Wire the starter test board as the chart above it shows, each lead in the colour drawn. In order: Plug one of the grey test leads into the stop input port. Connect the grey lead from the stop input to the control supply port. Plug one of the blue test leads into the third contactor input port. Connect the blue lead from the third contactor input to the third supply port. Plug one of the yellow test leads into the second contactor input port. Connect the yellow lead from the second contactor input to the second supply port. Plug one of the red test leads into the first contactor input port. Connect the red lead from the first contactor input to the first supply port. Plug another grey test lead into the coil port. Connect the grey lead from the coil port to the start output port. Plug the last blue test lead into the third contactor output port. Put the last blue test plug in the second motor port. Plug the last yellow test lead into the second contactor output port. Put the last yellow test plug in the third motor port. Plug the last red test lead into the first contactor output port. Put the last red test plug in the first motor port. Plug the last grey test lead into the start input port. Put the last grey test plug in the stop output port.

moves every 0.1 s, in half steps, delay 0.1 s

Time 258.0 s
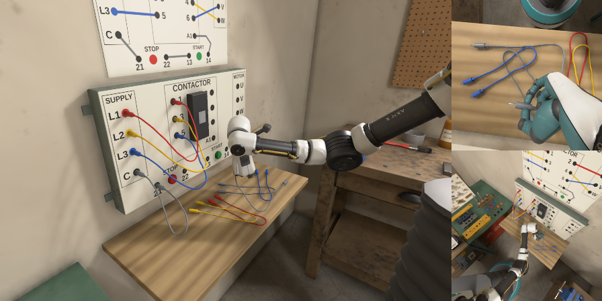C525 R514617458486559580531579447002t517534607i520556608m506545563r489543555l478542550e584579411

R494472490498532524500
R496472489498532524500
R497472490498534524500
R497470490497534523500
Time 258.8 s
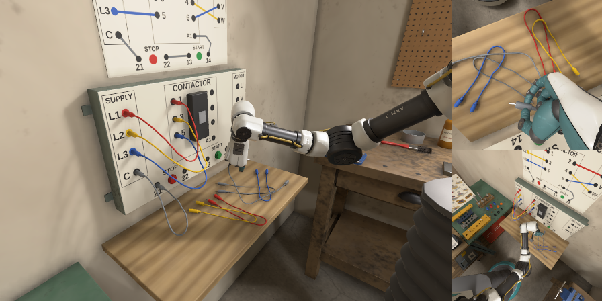C525 R512606455504561580478578442002t518534607i520556608m506545563r489543555l478542551e586577416

R496464484495532524500
R496464484494532522500
R496464484494534522500
R496464484494534522500
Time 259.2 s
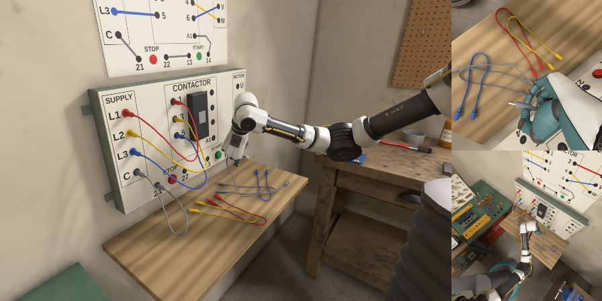C525 R511600452512565575454571446002t518534607i520556608m506545563r489543555l478542551e587575419

R494462485494534522500t502508496i500493496
R495464487494532522500
R495462487494534522500
R496464484494532522500
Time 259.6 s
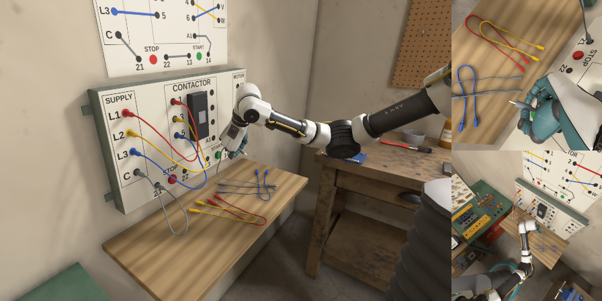C525 R510594449519570569432560457001t518534607i519556608m506545563r489543555l478542551e587574421

R496464484492532523500
R496462484492532523500
R497462486491534521500
R495462487491534521500
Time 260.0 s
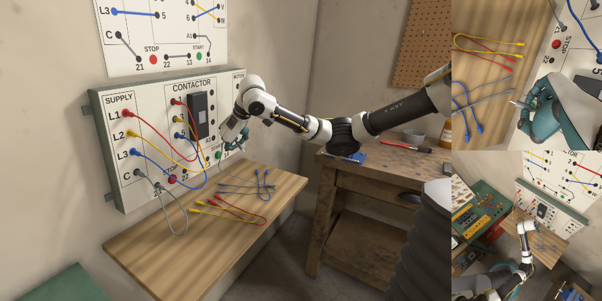C525 R509587446522577560416546472001t518534607i519556608m506545563r489543555l478542551e588572423

R494464485490532524500
R494464485490532524500
R495464487489532522500
R496462489489532522500
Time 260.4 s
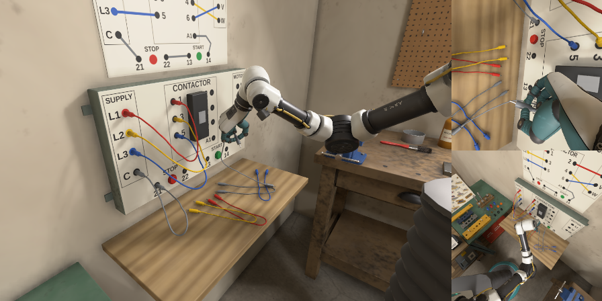C525 R507581443522584549405531490001t518534607i519556608m506545563r489543555l478542550e587571424

R496462489489532522500
R494464490489532522500
R494464490489532522500
R495464491490530524500
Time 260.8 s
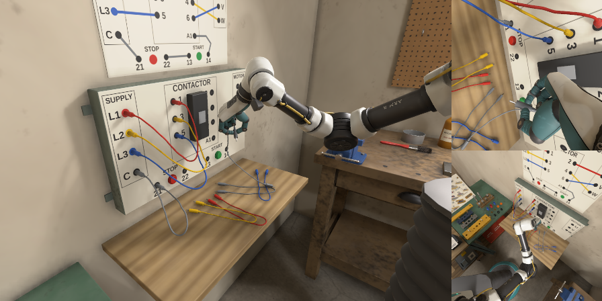C525 R506575441519591538402516510001t518534607i519556608m506545563r489543555l478542550e587569425

R495464491490530524500
R494466494488530523500
R494466494488530523500
R494464494488530523500
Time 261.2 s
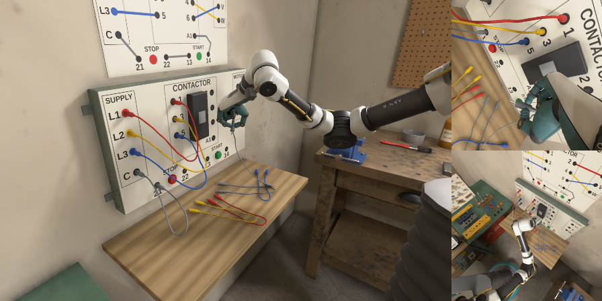C525 R504569440510596527405502530001t518534607i519556608m506545563r489543555l478542551e587568426

R494466494488530523500
R494466494488530523500
R495466496488530523500
R495466498486530524500
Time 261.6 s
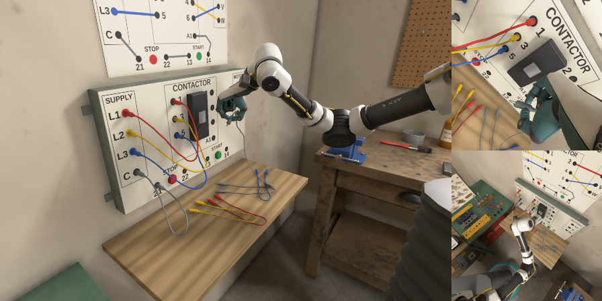C525 R502562438499598518414490550001t518534607i519556608m506545563r489543555l478542551e586567426

R496468500486530524500
R496468500486530524500
R496468500487530526500
R496468500487528526500
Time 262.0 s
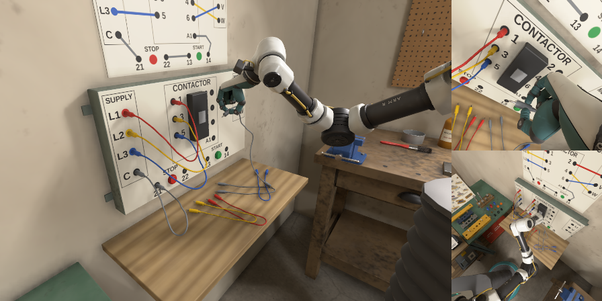C525 R500557439485598509429483568001t519534607i519556608m506545563r489543555l478542551e585566427

R497468502486528524500
R496468505486528524500
R496470505486528524500
R496472505487528526500
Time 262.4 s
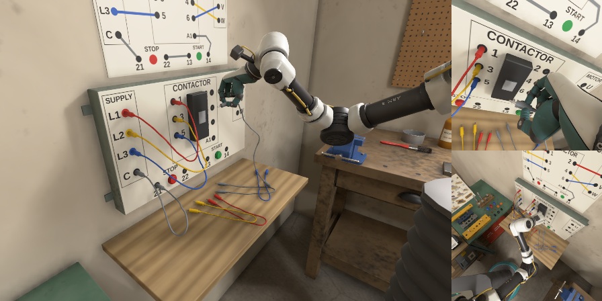C525 R499551440470595504447480582001t519534607i519556608m506545563r489543555l478542550e585565427

R498472505485528527500
R499472507485528527500
R498472508486528524500
R498472508486528524500
